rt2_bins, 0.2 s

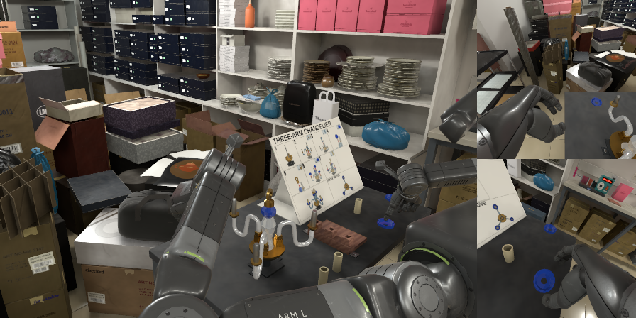R 481 -361 60, 29 7 -96, 26 -97 0, 71, tips 15 4 124, 24 90 125, 6 90 125, -10 40 66, -21 39 60. L 475 342 252, 30 -41 -86, -81 -58 0, 24, tips 15 -28 124, 24 -66 125, 6 -66 125, -10 -40 66, -22 -39 60. Base. Camera -192 635 666, 81 -47 -36, -50 -87 1

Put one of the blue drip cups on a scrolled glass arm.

0 133 129 113 128 128 128 67 128 128 128 128 128 128 128 128 128 128 128 128 128 128 128 128 128 128 128 128 128 192 128 128 128 128 128 128 128 128 128 128 128 128 128 128 128 128 128 128
